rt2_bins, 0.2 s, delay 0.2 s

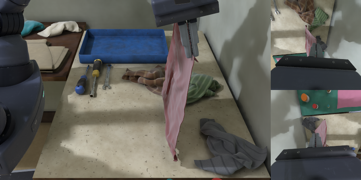R 564 -236 351, 25 -3 -97, -96 11 -25, 2. L 593 7 351, 24 -3 -97, 96 -12 25, 2. Base. Camera 398 -712 611, 9 80 -59, 99 -11 0

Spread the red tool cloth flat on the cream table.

0 128 128 116 128 128 128 248 128 128 116 128 128 128 248 128 128 128
